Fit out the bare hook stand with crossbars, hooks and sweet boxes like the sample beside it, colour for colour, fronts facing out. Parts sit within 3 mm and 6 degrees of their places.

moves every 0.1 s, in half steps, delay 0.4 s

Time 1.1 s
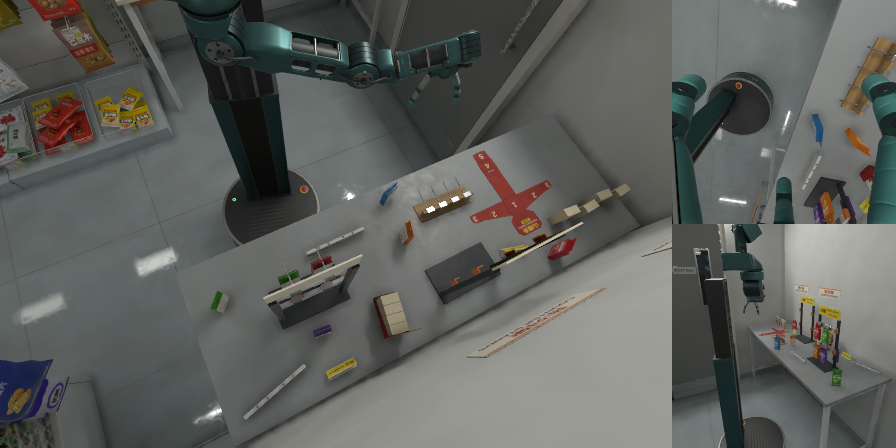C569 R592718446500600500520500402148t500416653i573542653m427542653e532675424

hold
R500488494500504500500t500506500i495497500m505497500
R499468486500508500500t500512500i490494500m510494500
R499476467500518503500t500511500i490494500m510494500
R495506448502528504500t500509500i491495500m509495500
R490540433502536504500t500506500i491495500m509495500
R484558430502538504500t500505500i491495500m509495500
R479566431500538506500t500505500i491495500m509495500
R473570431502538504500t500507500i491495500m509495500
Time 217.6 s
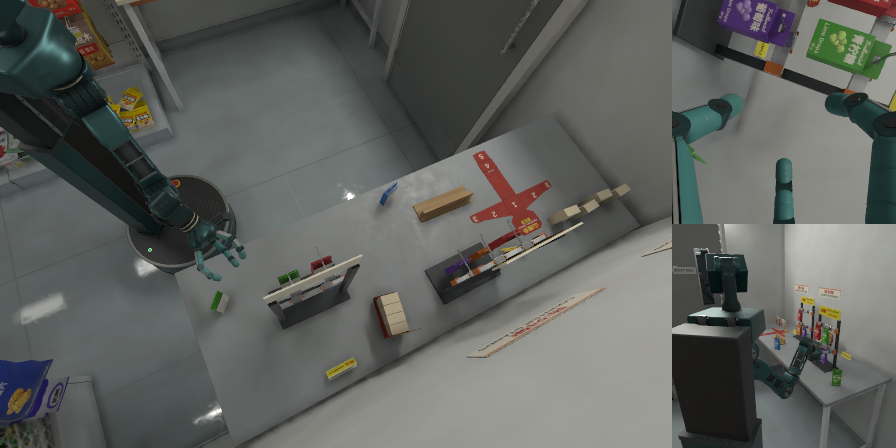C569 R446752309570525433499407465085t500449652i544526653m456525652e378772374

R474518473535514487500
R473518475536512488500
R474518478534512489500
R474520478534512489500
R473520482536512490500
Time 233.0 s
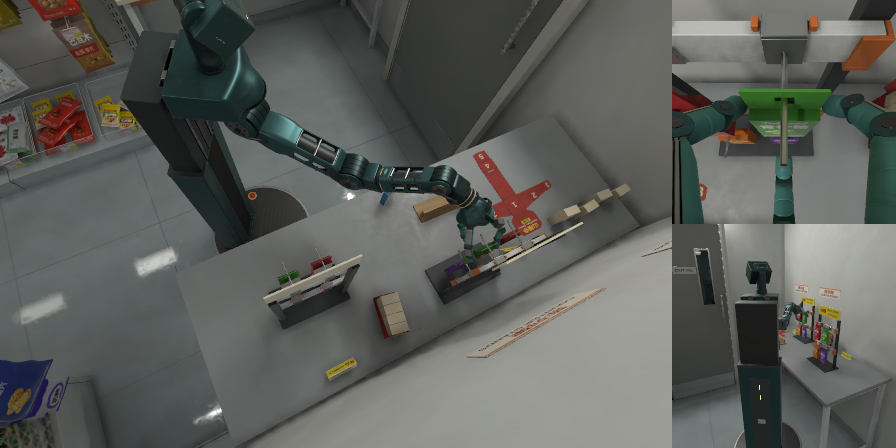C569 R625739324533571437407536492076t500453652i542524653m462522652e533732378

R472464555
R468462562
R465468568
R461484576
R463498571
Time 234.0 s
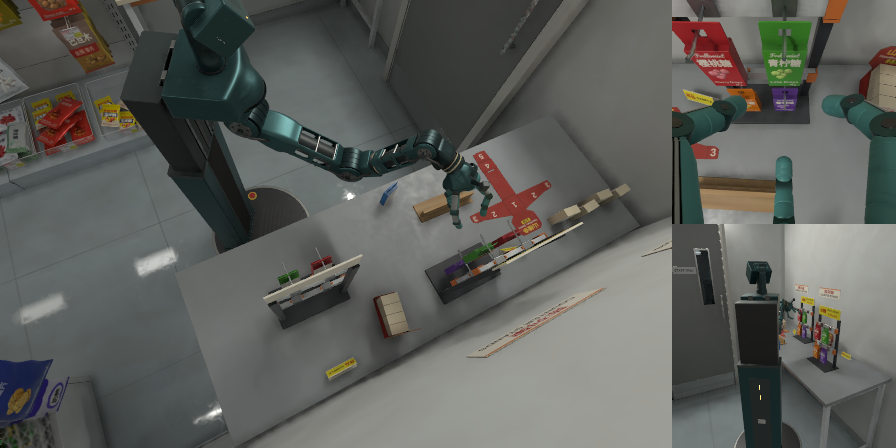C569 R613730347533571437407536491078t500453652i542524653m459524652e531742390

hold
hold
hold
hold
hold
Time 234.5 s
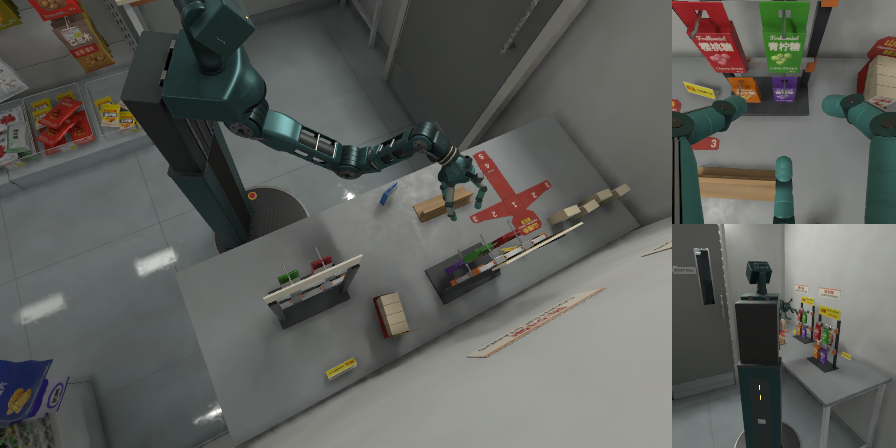C569 R611730351533571437407536492078t500453652i542524653m459524652e531744393

hold
hold
hold
hold
hold
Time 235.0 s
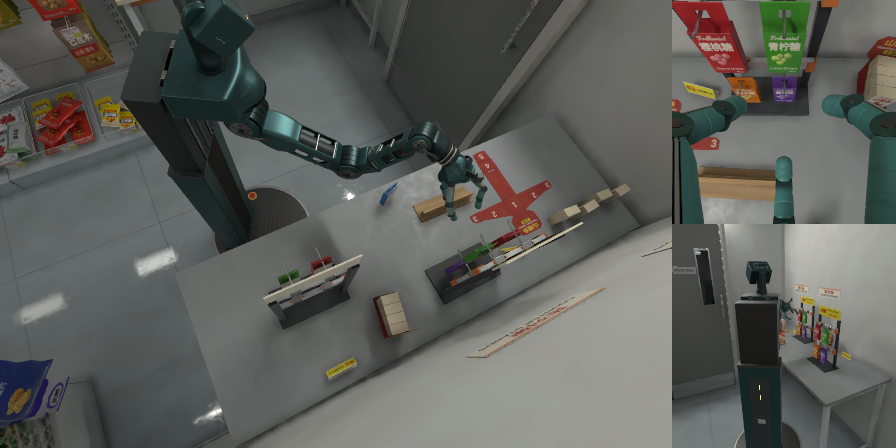C569 R611730351533571437407536492078t500453652i542524653m459524652e531744393

hold
hold
hold
hold
hold
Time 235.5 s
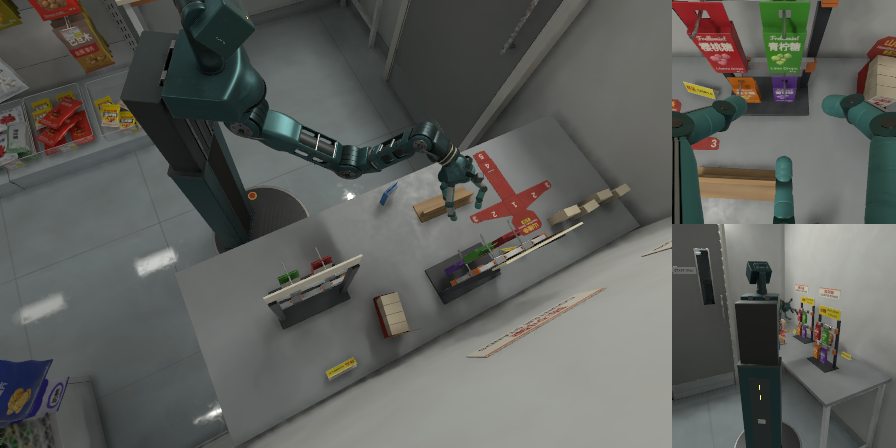C569 R611730351533571437407536492078t500453652i542524653m459524652e531744393

done
